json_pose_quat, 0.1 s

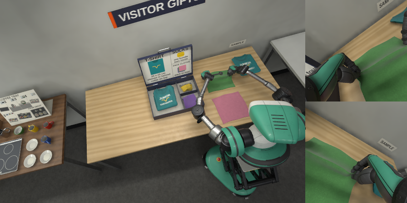R 706 -114 848, 1 13 -99, 99 -11 0, 0, tips 16 39 125, 25 54 126, 5 54 126, -13 47 122, -27 49 109. L 722 88 852, -1 -13 -99, -100 10 -1, 0, tips 15 -41 124, 21 -52 126, 4 -51 125, -13 -47 122, -27 -49 110. Base. Camera -147 583 2270, 48 4 -87, -21 -96 -16
{"right": {"position": [0.706, -0.114, 0.848], "rotation": [0.044, -0.743, -0.666, -0.047], "gripper": 0.000, "thumb": [0.016, 0.039, 0.125], "index": [0.025, 0.054, 0.126], "middle": [0.005, 0.054, 0.126], "ring": [-0.013, 0.047, 0.122], "little": [-0.027, 0.049, 0.109]}, "left": {"position": [0.722, 0.088, 0.852], "rotation": [0.045, 0.670, -0.739, 0.045], "gripper": 0.000, "thumb": [0.015, -0.041, 0.124], "index": [0.021, -0.052, 0.126], "middle": [0.004, -0.051, 0.125], "ring": [-0.013, -0.047, 0.122], "little": [-0.027, -0.049, 0.110]}, "base": [0.000, 0.000, 0.000]}

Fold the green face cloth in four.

{"right": {"position": [0.706, -0.114, 0.862], "thumb": [0.019, 0.074, 0.109], "index": [0.019, 0.035, 0.117], "middle": [0.005, 0.044, 0.121]}, "left": {"position": [0.721, 0.089, 0.866], "rotation": [0.045, 0.670, -0.739, 0.044], "thumb": [0.020, -0.073, 0.109], "index": [0.019, -0.032, 0.118], "middle": [0.005, -0.042, 0.121]}}
